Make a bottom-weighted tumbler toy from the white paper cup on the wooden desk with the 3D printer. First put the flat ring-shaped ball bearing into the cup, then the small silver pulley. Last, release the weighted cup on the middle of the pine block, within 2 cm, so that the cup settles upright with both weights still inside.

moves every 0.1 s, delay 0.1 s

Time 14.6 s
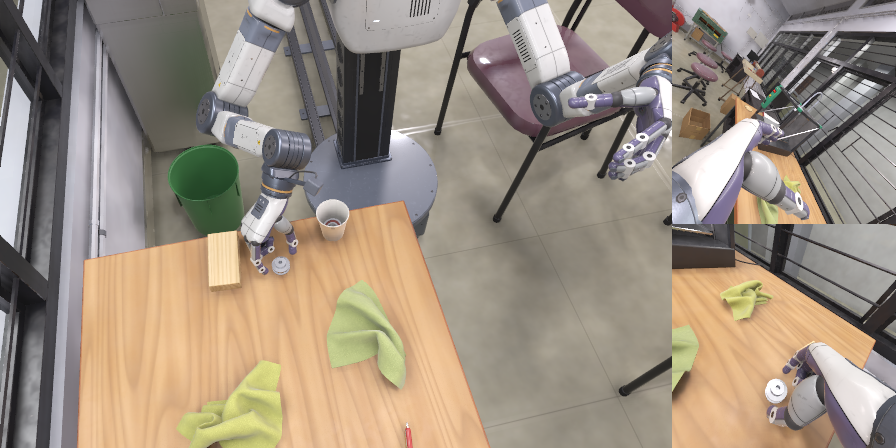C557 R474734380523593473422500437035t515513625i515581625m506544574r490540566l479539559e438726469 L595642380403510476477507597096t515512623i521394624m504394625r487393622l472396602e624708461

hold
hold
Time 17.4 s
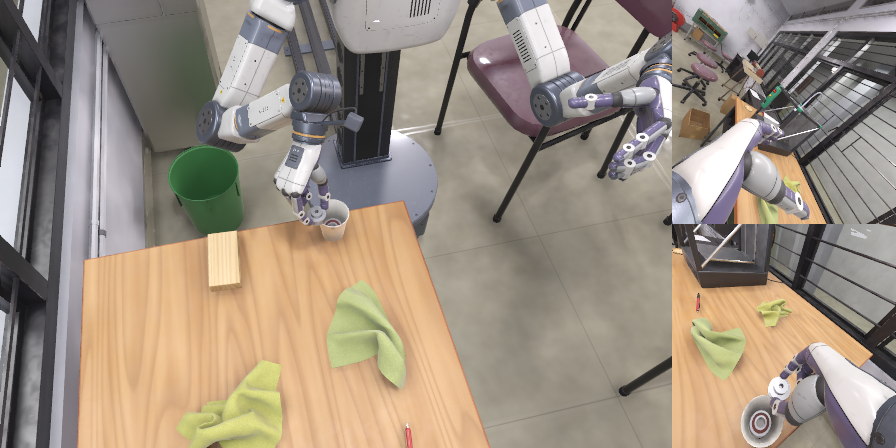C557 R496712395527593477436499423018t515524624i516568625m506546563r490542556l478542551e441719455 L595642380403510476477507597096t515512623i521394624m504394625r487393622l472396602e624708461

R515510512501496499500e499501503
R510510508500496499500e499504506
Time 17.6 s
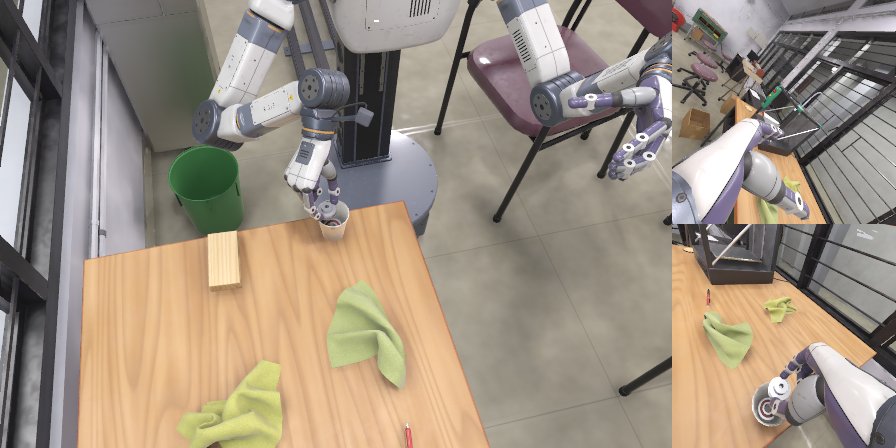C557 R499714398528593478438499422018t515524624i516568625m506546563r490542556l478542551e440719455 L595642380403510476477507597096t515512623i521394624m504394625r487393622l472396602e624708461

R505507504e499503504
R501502501
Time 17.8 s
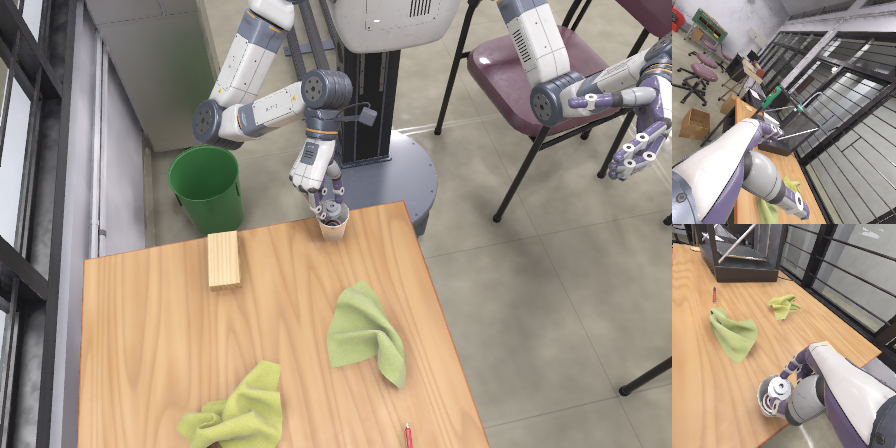C557 R501716399529593478440500420018t515524624i516568625m506546563r490542556l478542551e440720457 L595642380403510476477507597096t515512623i521394624m504394625r487393622l472396602e624708461

hold
hold
R500502500
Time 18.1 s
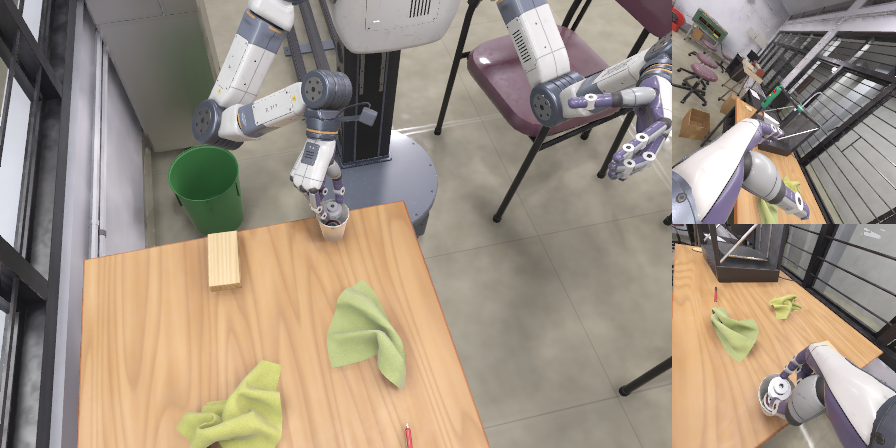C557 R501716399529593478440500420018t515524624i516568625m506546563r490542556l478542551e440720457 L595642380403510476477507597096t515512623i521394624m504394625r487393622l472396602e624708461

R500504500t502509498i501490498
Rt500503499i500497499
